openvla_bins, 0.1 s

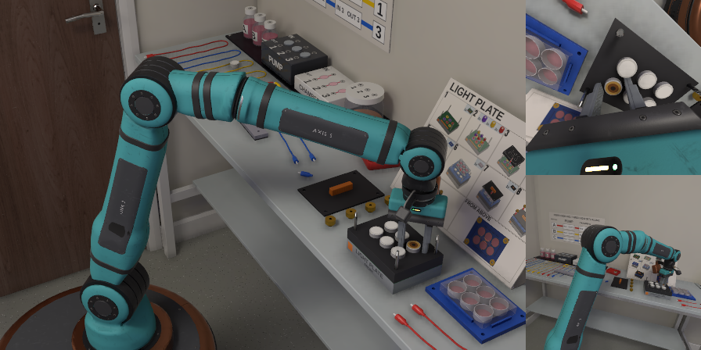R 313 144 1636, 2 83 56, -96 -15 25, 38. Base. Camera 1110, -2 -83 -56

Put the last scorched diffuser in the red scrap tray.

128 128 128 128 128 128 1 128 128 128
